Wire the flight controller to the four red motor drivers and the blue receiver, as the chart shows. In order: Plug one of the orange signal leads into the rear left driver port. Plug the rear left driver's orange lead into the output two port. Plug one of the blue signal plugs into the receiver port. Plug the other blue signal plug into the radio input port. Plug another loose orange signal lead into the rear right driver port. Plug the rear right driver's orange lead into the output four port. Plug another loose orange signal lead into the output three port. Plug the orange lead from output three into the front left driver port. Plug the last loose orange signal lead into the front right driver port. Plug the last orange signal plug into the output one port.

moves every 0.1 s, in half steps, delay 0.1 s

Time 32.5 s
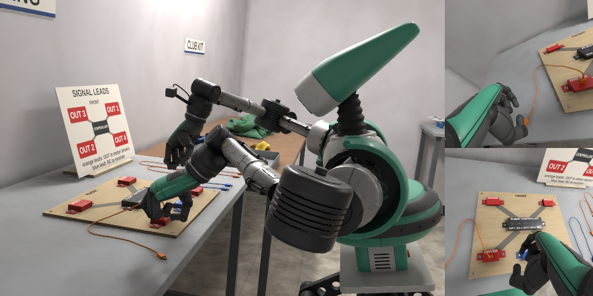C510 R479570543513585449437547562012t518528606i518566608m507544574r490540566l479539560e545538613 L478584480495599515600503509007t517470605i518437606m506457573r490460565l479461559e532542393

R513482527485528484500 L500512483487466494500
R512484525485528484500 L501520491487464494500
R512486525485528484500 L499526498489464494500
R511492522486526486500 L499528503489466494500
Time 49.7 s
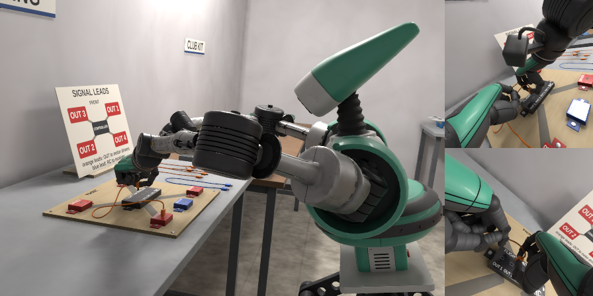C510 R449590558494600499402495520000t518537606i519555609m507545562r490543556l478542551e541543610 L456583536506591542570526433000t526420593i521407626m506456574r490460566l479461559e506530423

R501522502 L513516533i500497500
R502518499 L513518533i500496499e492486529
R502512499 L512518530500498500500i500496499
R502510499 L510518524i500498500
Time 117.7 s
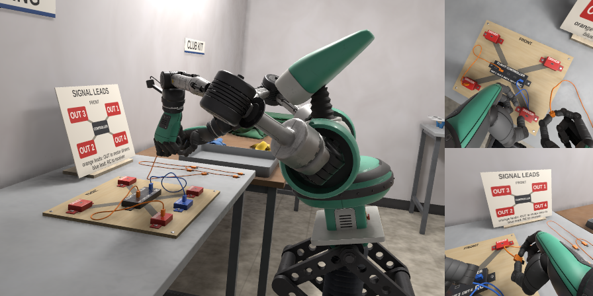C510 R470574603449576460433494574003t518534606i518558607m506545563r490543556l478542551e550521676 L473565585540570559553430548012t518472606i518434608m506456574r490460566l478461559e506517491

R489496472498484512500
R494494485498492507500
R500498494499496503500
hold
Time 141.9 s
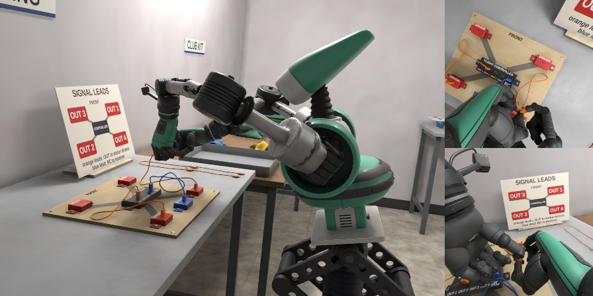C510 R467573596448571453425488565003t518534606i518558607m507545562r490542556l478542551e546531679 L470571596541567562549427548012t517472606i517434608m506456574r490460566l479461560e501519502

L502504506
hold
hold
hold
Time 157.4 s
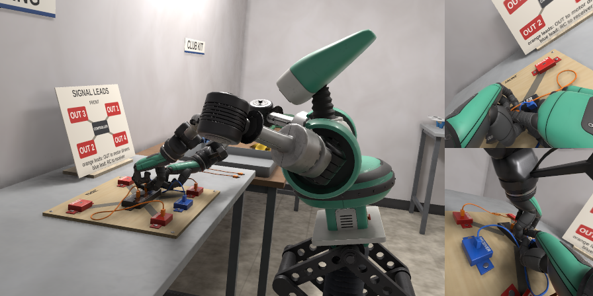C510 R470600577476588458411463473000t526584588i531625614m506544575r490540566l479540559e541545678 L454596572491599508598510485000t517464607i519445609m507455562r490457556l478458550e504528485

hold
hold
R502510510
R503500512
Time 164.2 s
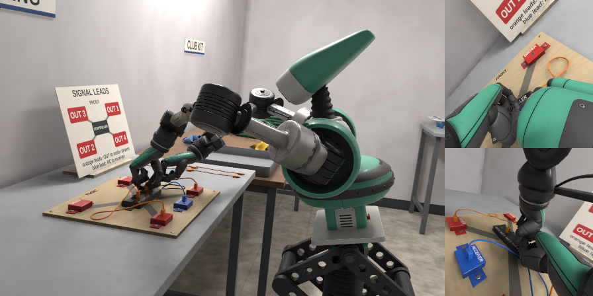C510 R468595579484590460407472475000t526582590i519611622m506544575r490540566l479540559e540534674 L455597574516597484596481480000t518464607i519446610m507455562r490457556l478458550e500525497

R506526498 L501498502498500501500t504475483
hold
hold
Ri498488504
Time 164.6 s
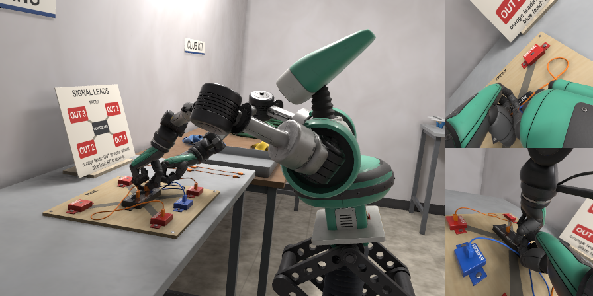C510 R468596579482590460408470476000t526582590i520612621m506544575r490540566l479540559e540536674 L455596574516597484596481481000t517464607i519446610m507455562r490457556l478458550e500525498

hold
hold
R506524498 L500498504
R506528500
R508530499 L500500506
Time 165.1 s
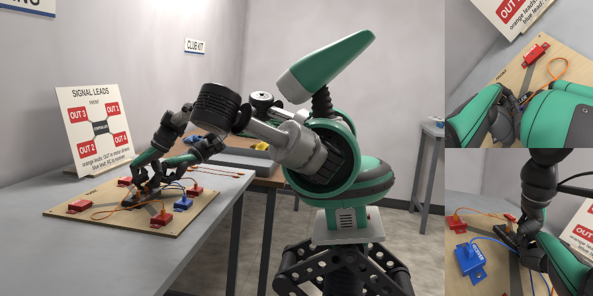C510 R468596579481590460408470476000t526582590i519612621m506544575r490540566l479540559e540537675 L455596574516597483596481481000t517464607i519446610m507455562r490457556l478458550e500525498

R508532499
hold
hold
hold
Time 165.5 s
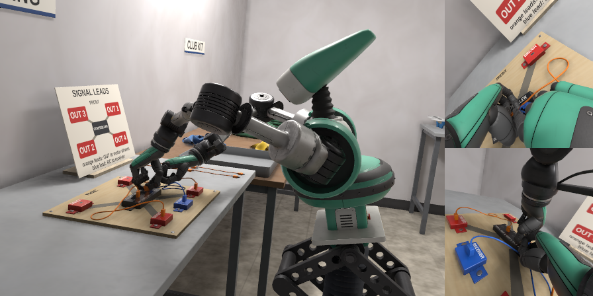C510 R468597579480589460408469476000t526582589i520614621m506544575r490540566l479540559e540538675 L455596574515597483596481481000t517464607i519446610m507455562r490457556l478458550e500525498

R506532500 L501498508
R507536502
R509538501 L502500510
R508538499
R506538500
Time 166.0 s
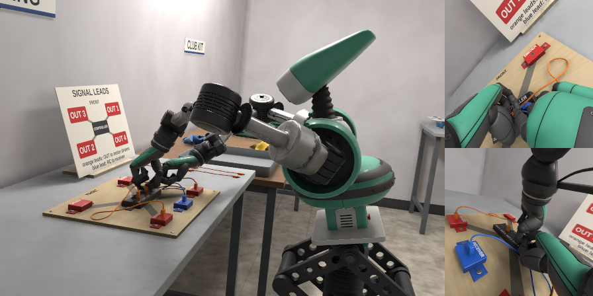C510 R469597579480589459408468476000t526583589i521616620m506544575r490540566l479540559e541539676 L455596574515597483596481481000t517463607i518446610m507455562r490457556l478458550e500525498

hold
hold
hold
R507538497
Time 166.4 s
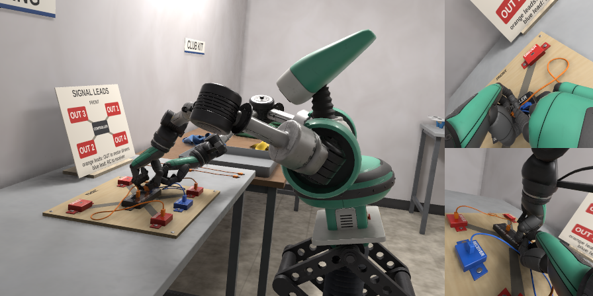C510 R469598579479589459409467476000t526583589i521616619m506544575r490540566l479540559e541540676 L455596574515597483596482481000t517463607i518445610m507455562r490457556l478458550e500525498

R507542497
R507544497
R507546497
hold
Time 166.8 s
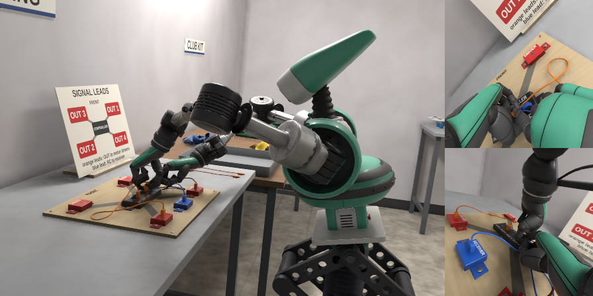C510 R469598579478589459409466476000t526583589i521618618m506544575r490540566l479540559e541541677 L455596574515597483596482481000t517463607i518445610m507455562r490457556l478458550e500525498

hold
L502500510
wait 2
R507544497
R509548496
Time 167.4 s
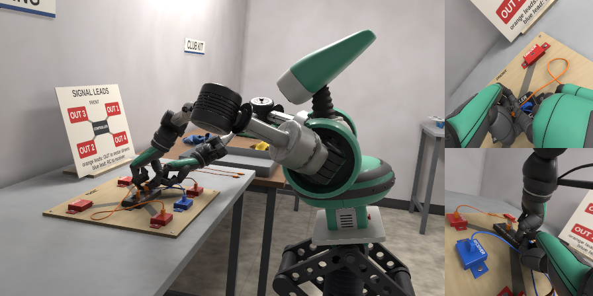C510 R469599580478588459409466477000t526583588i521619618m506544575r490540566l479540559e541542677 L455596574515597483596482481000t517463607i518445610m507455562r490457556l478458550e500525498

R509550496
R509552494
R507550495
hold
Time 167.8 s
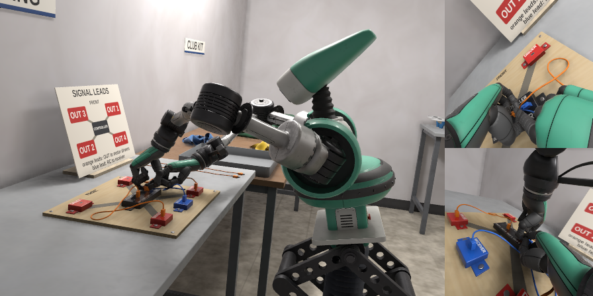C510 R469599580477588459409465477000t526584588i521622616m506544575r490540566l479540559e541544677 L455596574515597483596482481000t517463607i518445610m507455562r490457556l478458550e500525498

hold
R509550494
R509552494
R509556494
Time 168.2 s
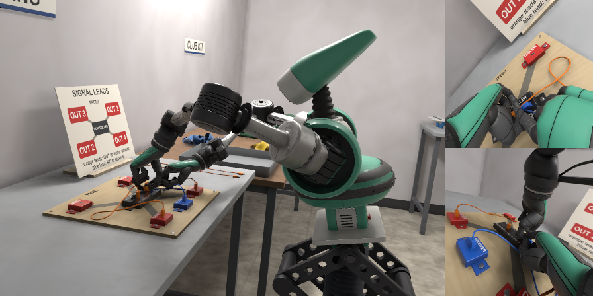C510 R469600580476588459409465477000t526584588i521623615m506544575r490540566l479540559e541544678 L455596574515597483596482481000t517463607i518445610m507455562r490457556l478458550e500525498

R509556494
hold
hold
hold
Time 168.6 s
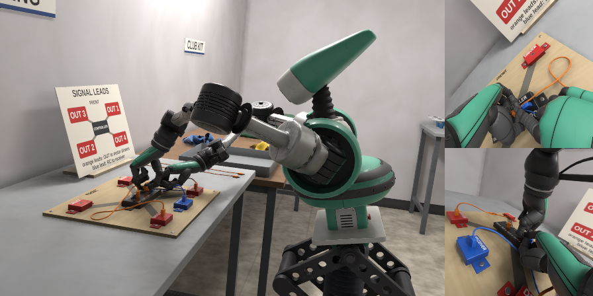C510 R469601580476588458409464477000t526584588i521625614m506544575r490540566l479540559e541546678 L455596574515597483596482481000t516463607i518445610m507455562r490457556l478458550e500525498

hold
R509542494
R509534494
R507520495e486446475
R506504498e491438478
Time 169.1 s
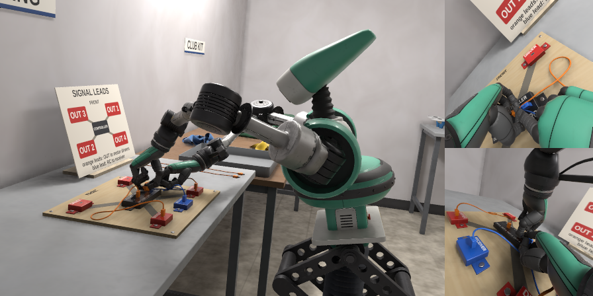C510 R470600580477588459409466477000t526584588i521625614m506544575r490540566l479540559e541545678 L455596574515597483596481481000t516463607i518445610m507455562r490457556l478458550e500525498

R504494500e493444477
R505486502
R506478504504498488500 L500500504
R506470504 L501498502
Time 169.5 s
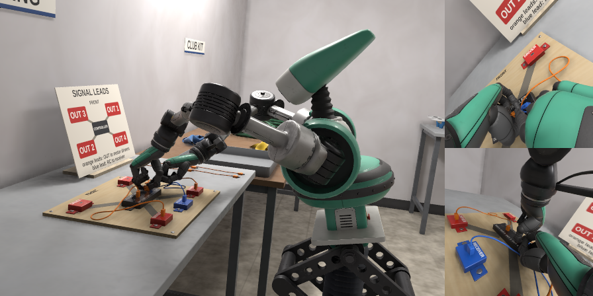C510 R469596580483590460407471476000t526582589i518611622m506544575r490540566l479540559e541536676 L455596574516597483596481481000t516463607i518445610m507455562r490457556l478458550e500524498

R504472505 L500496500
hold
R501496502 L500498500
hold
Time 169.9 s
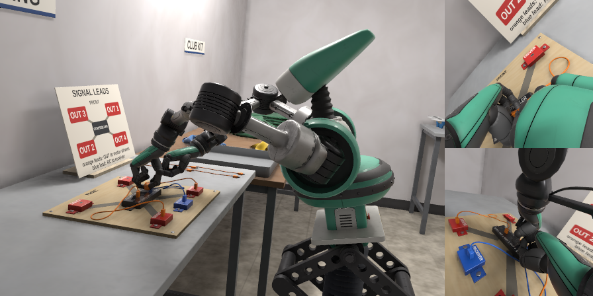C510 R470591581485591461407474475000t526580592i517604624m506544575r490540566l479540559e543530675 L455596574516597483596481480000t516463607i519445610m507455562r490457556l478458550e500524498

hold
R502494506 L500500500
R503488512 L500498500
R502480521 L502496499
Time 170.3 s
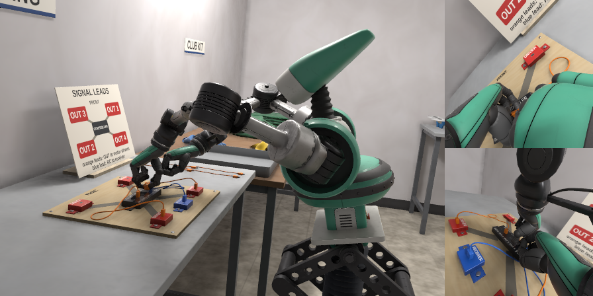C510 R470590581486591461407474475000t526580592i517604624m506544575r490540566l479540559e543529675 L455595574516597483596481481000t516463607i519445610m507455562r490457556l478458550e500524498

R502474527 L501494497
R502470532 L500490496
R501472530 L500486496
R501478523 L498484494
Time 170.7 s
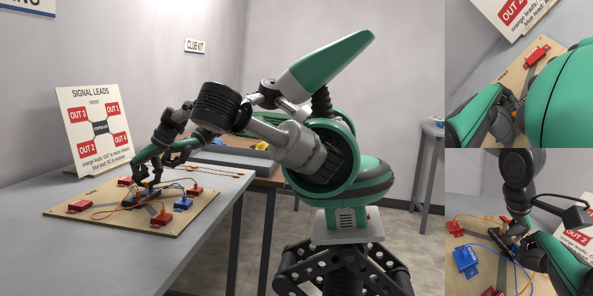C510 R471585587485591461407474475000t526580592i517604624m506544575r490540566l479540559e548525678 L455594574516597483596481481000t516463607i519445610m507455562r490457556l478458550e500524498

R501486514 L498484494500498500500
R501492508 L499488496
L501492497
hold
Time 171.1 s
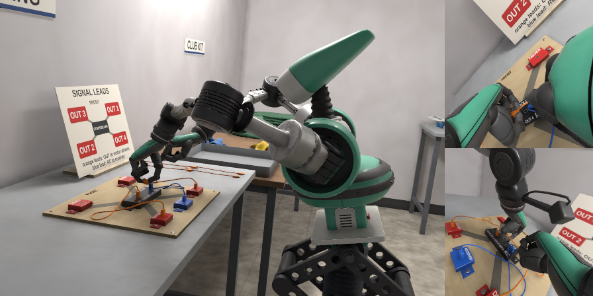C510 R471582590486591461407474475000t526580592i517604625m506544575r490540566l479540559e552522679 L454591573516597484596481482000t516463607i519445610m507455562r490457556l478458550e501523497

hold
hold
R500500500498500501500
hold
hold
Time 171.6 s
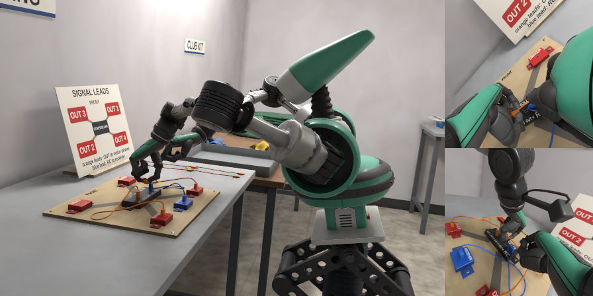C510 R471582590485591460407474475000t526580592i517604625m506544575r490540566l479540559e552522679 L454590573516597484596481482000t516463607i519445610m507455562r490457556l478458550e501523496

hold
R501496513502502499500t496477511i498495501 L502492506500502500500
R502490532505506496500t491448514i497489501 L508482514501506502500
R503480557507510495500i498489500 L514468525503512503500
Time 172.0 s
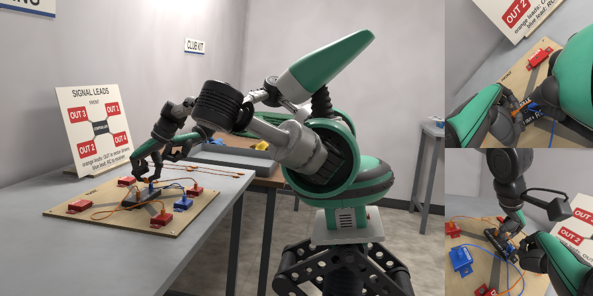C510 R471581592485591461406475476000t525570597i516598626m506544575r490540566l479540559e553522680 L455589573515597484596481480000t516463607i519445610m507455562r490457556l478458550e501523497

R506474575509514494500 L518460536505516502500
R507468588510516492500i500493491e550500530 L525462548505518502500e503484518
R507468594512518491500i500490484e550508530 L532470560505520502500e500484526
R505468595513518490500i501490483 L538482573507524502500e497488531
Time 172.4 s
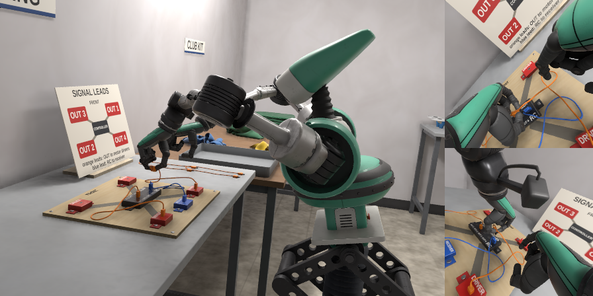C510 R472575609486594468403481485021t517528606i515585621m506544575r490540566l478539559e562520684 L459582582512598485594484469000t516463607i519445610m507455562r490457556l478458550e502520499

R505468595513518490500i501491490e542514524 L540494581508524503500
R503466595512518491500i501490496e535522523 L542498585508524503500
R503468595512518491500i501490499 L544500584510526503500
R505466595512518491500t500499500i500499499m500500499 L544500584510526503500
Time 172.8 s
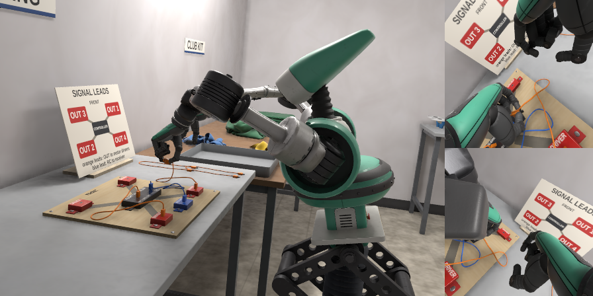C510 R473569630489597478401488496015t517528606i517572608m506544575r490540566l478539559e571524690 L468580599507599488587488451000t516463607i519445610m507455562r490457556l478458550e500518507

R504466593512518491500t501508497i501493497m500500497r500500498l501500498 L543502582508524503500
R503466594512518491500t500499500i500497500m500499500r500500501l501500500e518510508 L540508581508524503500e495504552
R503468595513518490500t500502499i501494499m500499500r500500499 L538518575508524503500e496508549
R505470595513518490500t501509497i502488496m500500498r500501498l500500498 L532530565508522503500e493516543
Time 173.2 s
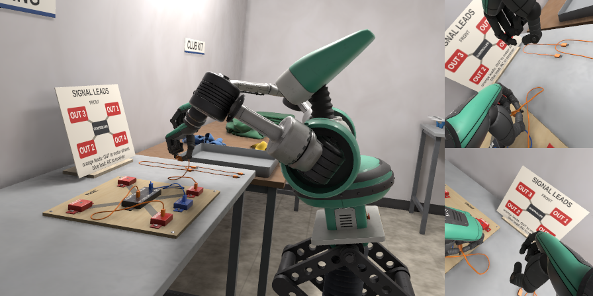C510 R474562650493599487401494509009t517530605i518566606m506543573r490540565l479539559e577525692 L477582617503600493576493436000t516463607i519445610m507455562r490457556l478458550e499519518

R504474587512518493500t500501500i500498500m500501500r500500501l500500501 L529540557507520502500e491524538
R504496569512516493500t500495502i499504503m500501502 L527550552507520502500e492526533
R501518551512514493500m500500502r500500502 L525550546507520502500
R500528528509512494500m500500501 L519544538505514502500
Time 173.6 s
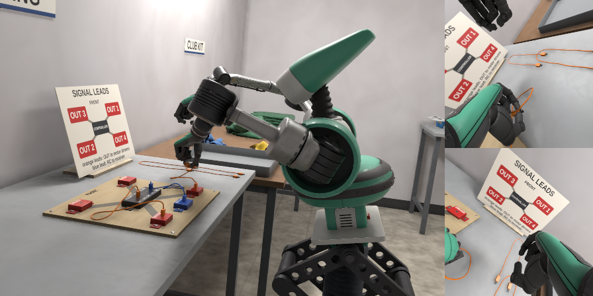C510 R475559668498600497402498521009t518530606i518564607m506544574r490540566l479539560e579525693 L483591630501600497565497424000t516463607i519445610m507455562r490457556l478458550e497524527

R499530509505508496500i500501500 L514540525505510502500
R500518500504504499500 L507534512
L503528501
L500520500
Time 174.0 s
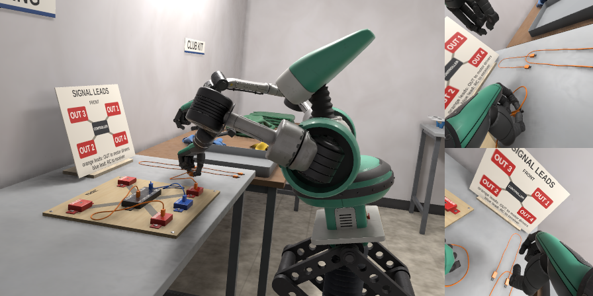C510 R475564670500600500403500526013t518527606i517566608m506544574r490540566l479539560e578526693 L485599634500600500560500420000t516463607i519445610m507455562r490457556l478458550e496529531

L500512500
L500506500
hold
hold
